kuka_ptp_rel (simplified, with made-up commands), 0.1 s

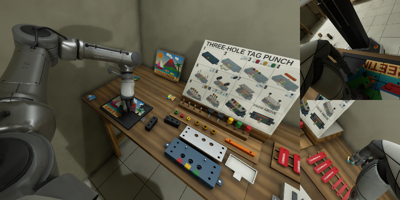R joints 49 116 -53 118 -79 42 -165, 479 -428 1049, 0 0 -100, 99 14 0, 104, tips 9 -10 133, 25 112 135, 7 113 135, -11 113 131. L joints 81 73 -94 94 132 -86 -114, 516 389 879, -5 6 -100, 80 60 -1, 21, tips 15 -24 123, 17 -74 124, 7 -48 68, -11 -47 60. Torso joints 679. Base. Head 28 42. Camera 129 39 1384, 66 35 -67, 47 -88 0

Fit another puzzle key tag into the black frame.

R: PTP_REL {A1 0.03, A2 0.01, A3 0.03, A4 -0.01, A5 0.05, A6 0.05, A7 -0.03}
L: PTP_REL {A1 0.64, A2 -1.16, A3 -0.51, A4 1.26, A5 -1.83, A6 -1.45, A7 -3.42}
L: GRIP(5.2)
